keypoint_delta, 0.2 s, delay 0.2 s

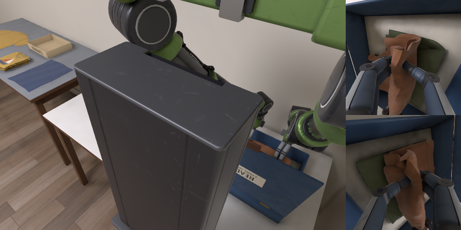R 522 867 655, -33 84 -43, -65 -53 -54, 3, tips 0 8 140, 12 28 146, -12 29 146. L 385 867 760, -28 89 -35, 55 45 71, 4, tips 0 4 143, 12 -18 146, -12 -16 147. Base. Camera 965, 1 67 74, 100 -2 0

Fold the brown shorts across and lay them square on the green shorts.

R504511504513510521518519523t500511493i500485496m500485495 L501511503520509524524518528t500481489i500518493m500519492
